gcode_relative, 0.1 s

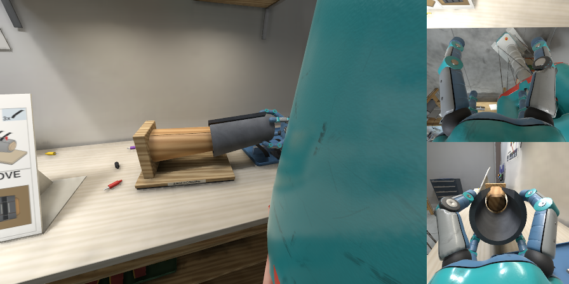R 208 -549 1002, 81 58 11, 47 -52 -71, 92, tips 0 -53 123, 53 0 123, 0 53 123, -53 0 123. L 351 -49 1260, 0 0 -100, 0 -100 0, 126, tips 0 73 123, 73 0 123, 0 -73 123, -73 0 123. Base. Head -59 27. Camera 122 -79 1177, 45 -77 -45, -86 -51 0

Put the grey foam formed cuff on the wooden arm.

T1 G91 G1 X10.1 Y7.8 Z-3.3 A-0.4 B0.2 C0.0 S88.4
